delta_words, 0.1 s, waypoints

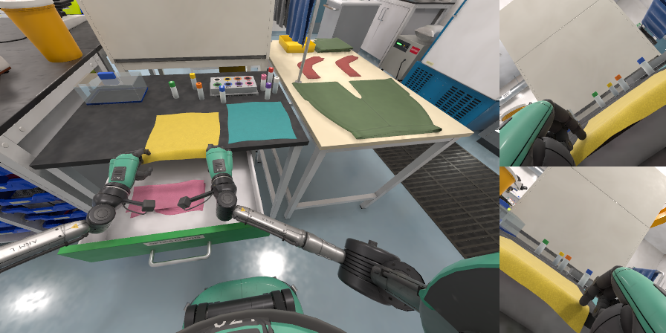R -114 437 386, -19 66 73, -13 -75 64, 26, tips 15 17 124, 15 74 125, 6 44 75, -10 40 66, -21 39 59. L -331 437 362, -1 65 76, 3 76 -65, 26, tips 15 -18 124, 15 -73 125, 6 -44 75, -10 -40 66, -21 -39 59. Base. Head -8 42. Camera 1249, 2 78 62, 100 -2 0

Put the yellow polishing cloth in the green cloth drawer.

R up 2 away 2 tipnear 1 close 9t500506500i500494500m500501500l501500500 L up 2 away 2 tipaway 0 close 8t500494500i500506500m500501499r500500499l500500500 B501501500 E500501
